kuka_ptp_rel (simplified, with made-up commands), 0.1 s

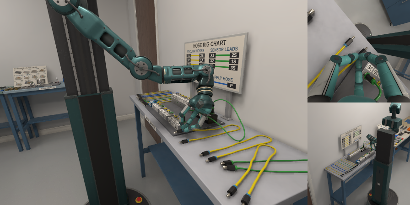R joints -74 38 51 -35 -97 -134, 252 369 925, -13 -54 -83, -94 -20 28, 3, tips 0 -10 151, 7 4 149, -10 6 151. Torso joints 790. Base. Camera 778 64 1230, -91 30 -30, 33 94 -6

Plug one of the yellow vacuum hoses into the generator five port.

PTP_REL {A1 -0.12, A2 -0.12, A3 1.38, A4 -0.12, A5 -1.09, A6 -0.63}
GRIP(0.0)
